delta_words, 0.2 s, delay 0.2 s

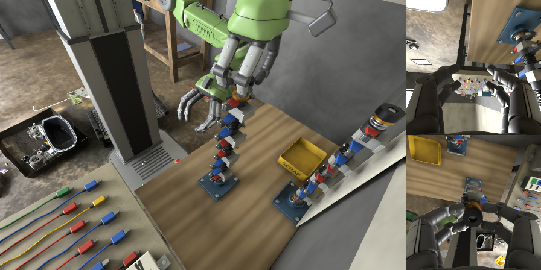R 84 191 292, 0 100 0, -59 0 -81, 26, tips 19 -21 130, 18 21 130, -18 21 130, -18 -22 131. L -7 395 396, -45 74 -50, 74 0 -67, 50, tips 19 33 147, 18 -33 147, -18 -33 147, -18 33 147. Base. Camera 1285, 4 75 66, 100 -5 0

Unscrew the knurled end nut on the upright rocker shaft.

R down 1 ccw 3 close 9t500505500i500495500m500495500r500505500 L right 0 close 1t500500500i500500500m500500500r500500500 B500500500
